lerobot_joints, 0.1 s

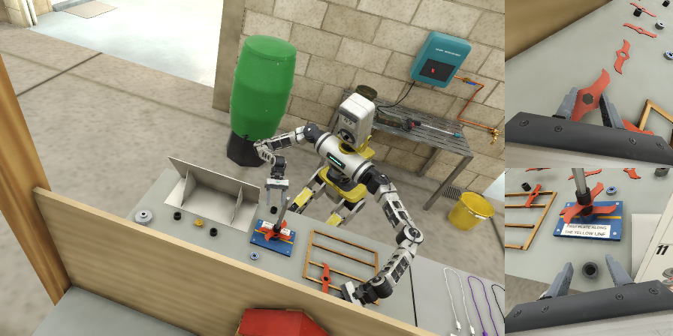R joints 44 38 -45 124 -124 72 11, 442 -42 57, 43 59 -68, 81 -59 0, 60. L joints 84 64 -88 58 -57 49 -48, 614 459 57, 64 -35 -68, -48 -88 0, 41. Torso joints 253. Base. Camera 1323 533 1169, -56 -50 -66, -76 63 18
{"right_j1.pos": 44.2, "right_j2.pos": 37.9, "right_j3.pos": -44.9, "right_j4.pos": 124.2, "right_j5.pos": -123.6, "right_j6.pos": 71.6, "right_j7.pos": 10.8, "right_grip.pos": 55, "left_j1.pos": 83.7, "left_j2.pos": 64.1, "left_j3.pos": -87.6, "left_j4.pos": 58.0, "left_j5.pos": -57.4, "left_j6.pos": 49.4, "left_j7.pos": -48.3, "left_grip.pos": 37, "t1.pos": 253.0, "forward.pos": 0.0, "left.pos": 0.0, "turn_left.pos": 0.0}

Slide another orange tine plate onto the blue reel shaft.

{"right_j1.pos": 44.2, "right_j2.pos": 37.9, "right_j3.pos": -44.9, "right_j4.pos": 124.1, "right_j5.pos": -123.6, "right_j6.pos": 71.6, "right_j7.pos": 10.8, "right_grip.pos": 55, "left_j1.pos": 88.2, "left_j2.pos": 63.9, "left_j3.pos": -86.3, "left_j4.pos": 61.2, "left_j5.pos": -58.8, "left_j6.pos": 56.0, "left_j7.pos": -47.9, "left_grip.pos": 28, "t1.pos": 253.0, "forward.pos": 0.0, "left.pos": 0.0, "turn_left.pos": 0.0}
